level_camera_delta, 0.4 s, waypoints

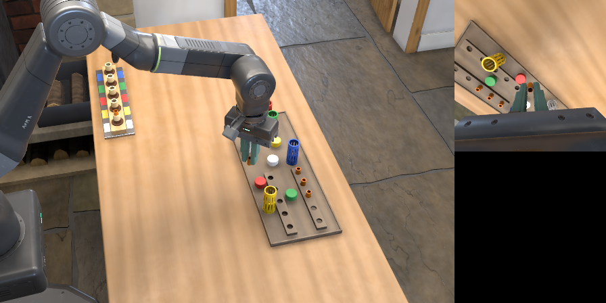R 56 936 914, 0 100 0, -89 0 46, 11. Base. Camera 1040, 0 71 71, 100 0 0

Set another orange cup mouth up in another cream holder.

R375499592500500501497 B500500500
